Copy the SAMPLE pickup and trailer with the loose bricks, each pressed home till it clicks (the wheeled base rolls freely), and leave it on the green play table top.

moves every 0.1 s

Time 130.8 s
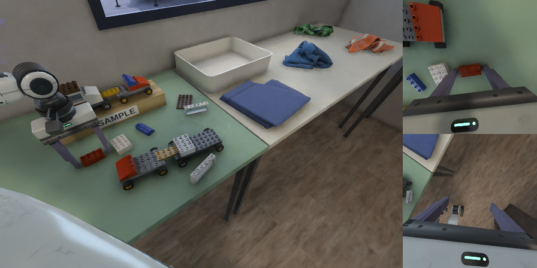C546 R610541298500600500590500456128e611493225 L415614329500600500420500439083e368538271 E524546

hold
L500500500500500501468
hold
hold
hold
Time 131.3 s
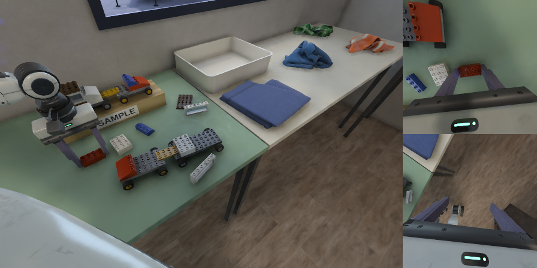C546 R610541298500600500590500456128e611493225 L415614329499600500420499439063e368538271 E524546

hold
hold
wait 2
L504493496500495500500
L509484492500490500500
L516473488500483500500
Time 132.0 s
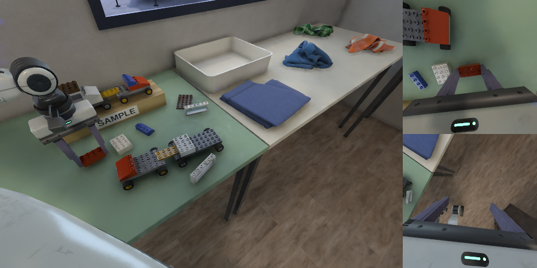C546 R610541298500600500590500456128e611493225 L417609327499600500427499431063e368538271 E524546

L522466485500477500500
L528468483500471500500
L533474482500466499500
L537484486499463499500
L539493490499461500500
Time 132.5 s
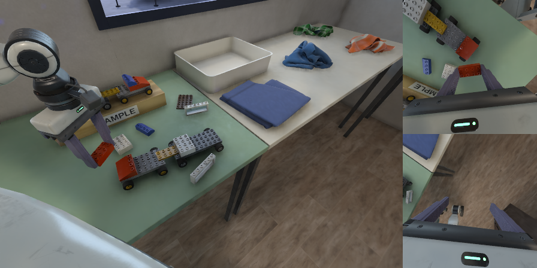C546 R610541298500600500590500456128e611493226 L435596319499600500479500402063e371536277 E524546

L540499495499461500500
L540500499500463499500
L535500502500468499500e521490530
L529500504500473499500e520489525
L522501505500480499500
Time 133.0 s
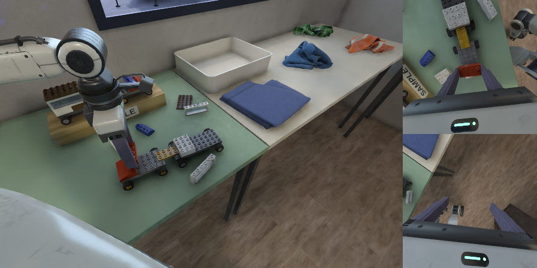C546 R610541298500600500590500456128e611493225 L453596319499600500538500407063e381531295 E524546

L515504504500487499500
L507507502500493500500
L502508501
L500505500
hold
